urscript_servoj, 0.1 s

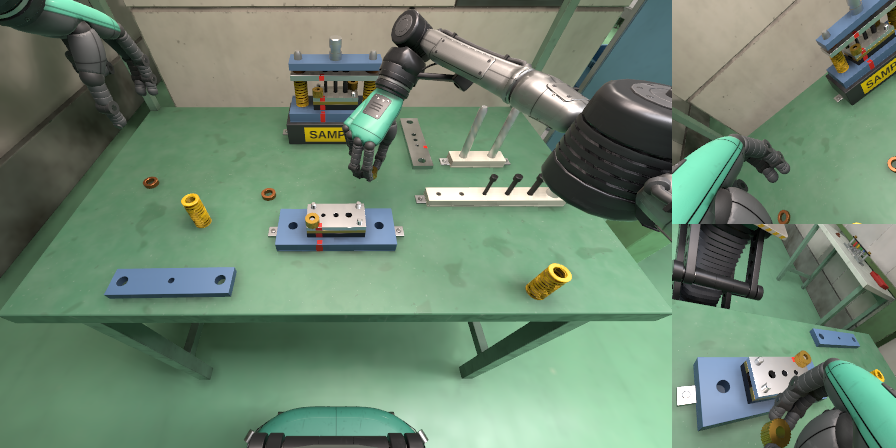R joints 92 12 -85 40 119 -101 -108, 554 -66 101, 0 1 -100, -75 66 0, 18, tips 15 28 124, 24 60 125, 6 60 125, -10 42 56, -22 42 51. L joints 96 71 -67 113 -106 82 -140, 517 287 260, -1 1 -100, -100 0 1, 71, tips 15 -4 124, 24 -89 125, 6 -89 125, -10 -40 66, -21 -39 59. Torso joints 238. Base. Head 0 44. Camera 138 0 462, 62 0 -79, 0 -100 0
servoj([1.6079, 0.2065, -1.4898, 0.6937, 2.0800, -1.7555, -1.8838]) # right
rq_move(208) # right
set_thumb([0.015, 0.028, 0.124]) # right
set_index([0.024, 0.060, 0.125]) # right
set_middle([0.006, 0.060, 0.125]) # right
set_ring([-0.010, 0.042, 0.056]) # right
set_little([-0.022, 0.042, 0.051]) # right
servoj([1.6685, 1.2385, -1.1713, 1.9647, -1.8578, 1.4348, -2.4400]) # left
rq_move(68) # left
set_thumb([0.015, -0.004, 0.124]) # left
set_index([0.024, -0.089, 0.125]) # left
set_middle([0.006, -0.089, 0.125]) # left
set_ring([-0.010, -0.040, 0.066]) # left
set_little([-0.021, -0.039, 0.059]) # left
set_torso([0.238])
set_base([0.000, 0.000, 0.0000])
set_head([0.0012, 0.7713])

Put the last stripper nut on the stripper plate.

servoj([1.6475, 0.1731, -1.5542, 0.7630, 2.0908, -1.8638, -2.0462]) # right
rq_move(246) # right
set_thumb([0.016, 0.044, 0.119]) # right
set_index([0.023, 0.053, 0.123]) # right
set_middle([0.006, 0.053, 0.122]) # right
set_little([-0.021, 0.041, 0.051]) # right
set_ring([-0.010, -0.041, 0.066]) # left
set_little([-0.022, -0.039, 0.059]) # left
set_base([0.000, 0.000, 0.0001])
